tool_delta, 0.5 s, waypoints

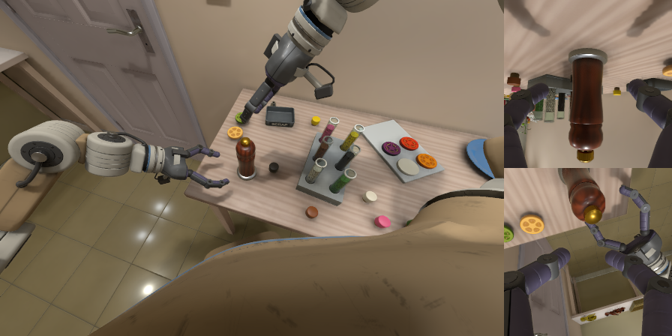R 1 248 285, -49 87 0, -46 -25 -85, 35, tips 0 -26 146, 0 25 147. L -91 403 242, 75 61 24, -35 6 94, 80, tips 0 49 146, 0 -48 147. Base. Head -18 59. Camera 471, 0 86 51, 100 0 0

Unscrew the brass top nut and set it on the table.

R502504506508510542501t500500500i500501500 L499500509501501509501t500500500i500500500 B500500500 E500499
